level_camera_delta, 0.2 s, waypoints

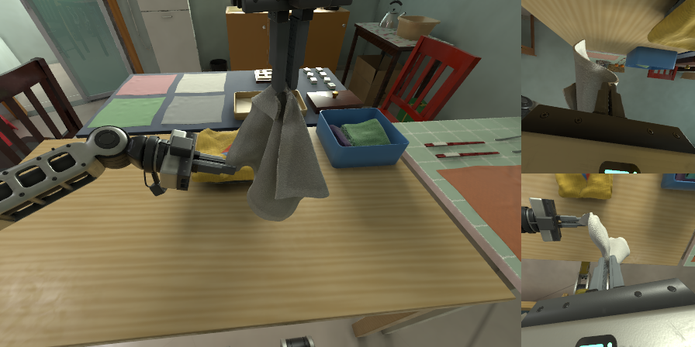R 30 105 267, 0 100 3, 93 -1 36, 7. L -64 298 308, 94 32 10, -7 -10 99, 3. Base. Head -6 46. Camera 1234, 0 72 70, 100 0 0

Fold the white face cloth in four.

R508500500500485499499 L485484496499500509497 B500500500
